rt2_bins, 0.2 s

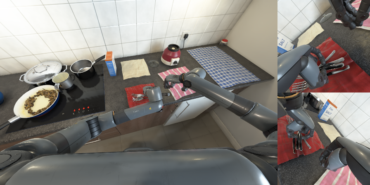R 546 -226 972, 6 6 -100, 70 71 8, 0, tips 16 43 123, 24 53 125, 6 52 125, -13 51 121. L 509 -92 913, 1 0 -100, -98 -18 -1, 3, tips 17 -33 107, 25 -60 109, 6 -44 68, -13 -42 60. Base. Head -2 55. Camera 122 -3 1520, 57 -2 -82, -3 -100 0

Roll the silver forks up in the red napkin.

0 128 128 128 128 128 128 254 128 128 128 128 128 128 128 128 128 128 128 128 128 128 128 128 128 128 254 128 128 128 128 128 128 128 128 128 128 128 128 128 128 128 128 128
